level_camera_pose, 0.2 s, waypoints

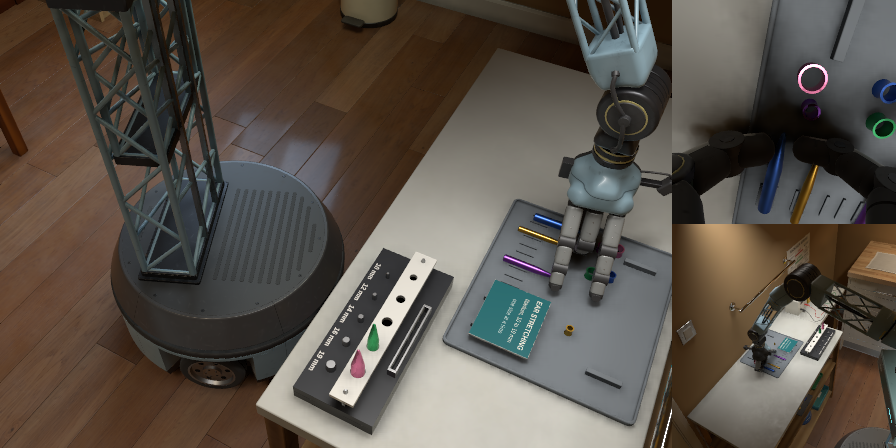R 402 869 744, 0 100 0, -31 0 -95, 14, tips 0 -20 158, 30 125 157, 0 17 161, -30 124 157. Base. Camera 881, 0 75 66, 100 0 0
R601717436500600500469500405014t500500500i500500500m500500500r500500500 B500500500

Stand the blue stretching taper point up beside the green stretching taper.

R600717436500600500469500405007t500504500m500495499
